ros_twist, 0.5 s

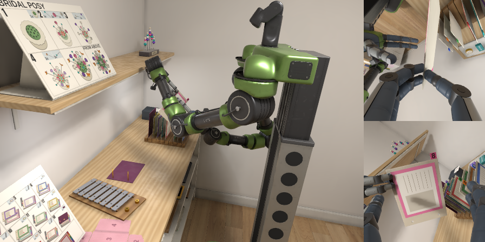R 392 -289 294, 66 -74 13, -40 -48 -78, 126, tips 0 -80 142, 12 79 144, -12 79 144. L 461 -302 378, -54 -41 -74, 64 -77 -4, 0, tips 0 7 145, 12 -7 145, -12 -6 146. Base. Camera 155 1095 760, 17 -92 -36, -98 -20 6

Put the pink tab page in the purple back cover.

right_twist: {linear: {x: 0.037, y: 0.034, z: 0.015}, angular: {x: 0.01, y: 0.06, z: 0.04}}
right_gripper: {position: 0.126}
right_thumb: {thumb_x: 0.000, thumb_y: 0.000, thumb_z: 0.000}
right_index: {index_x: 0.000, index_y: 0.000, index_z: 0.000}
right_middle: {middle_x: 0.000, middle_y: 0.000, middle_z: 0.000}
left_twist: {linear: {x: -0.008, y: 0.006, z: 0.021}, angular: {x: 0.13, y: -0.05, z: -0.10}}
left_gripper: {position: 0.001}
left_thumb: {thumb_x: 0.000, thumb_y: 0.000, thumb_z: 0.000}
left_index: {index_x: 0.000, index_y: 0.000, index_z: 0.000}
left_middle: {middle_x: 0.000, middle_y: 0.000, middle_z: 0.000}
cmd_vel: {linear: {x: 0.000, y: 0.000}, angular: {z: 0.000}}
